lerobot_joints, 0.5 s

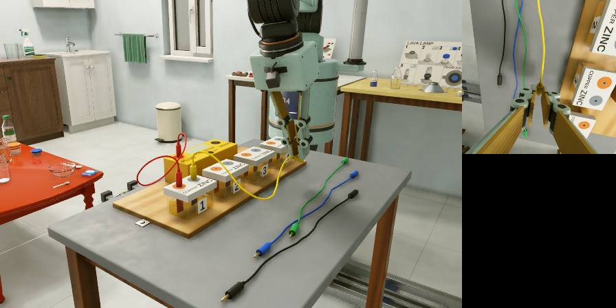R joints -22 55 83 12 56 13, 775 365 106, -28 8 -96, 1 -100 -8, 11. Torso joints 160. Camera 1572 746 388, -77 -55 -32, -59 81 0
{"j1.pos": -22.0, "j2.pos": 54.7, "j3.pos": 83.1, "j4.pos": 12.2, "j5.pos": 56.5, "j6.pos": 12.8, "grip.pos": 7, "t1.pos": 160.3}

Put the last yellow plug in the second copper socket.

{"j1.pos": -20.2, "j2.pos": 46.0, "j3.pos": 96.9, "j4.pos": 6.7, "j5.pos": 30.5, "j6.pos": 9.8, "grip.pos": 0, "t1.pos": 160.2}
